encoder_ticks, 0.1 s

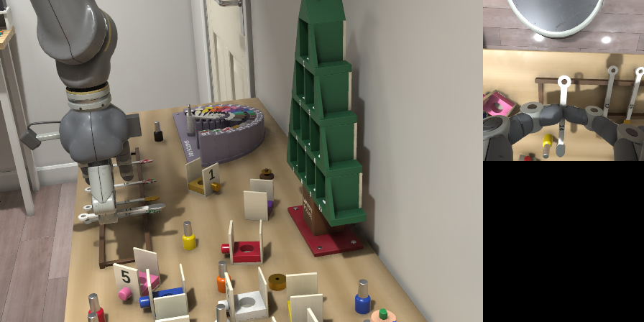R joints 20 32 -11 133 20 20 -116, 393 -189 69, 2 2 -100, 54 84 2, 1, tips 0 -14 158, 30 116 164, 0 10 160, -30 115 165. Torso joints 817. Camera -6 -944 513, 61 68 -41, 72 -69 -6
2275,2412,1919,3557,2281,2274,724,1,0,-14,158,30,116,164,0,10,160,-30,115,165,817

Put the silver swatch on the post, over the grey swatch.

2151,2377,1844,3521,2241,2370,826,0,0,-11,156,30,111,168,0,6,158,-30,115,165,816
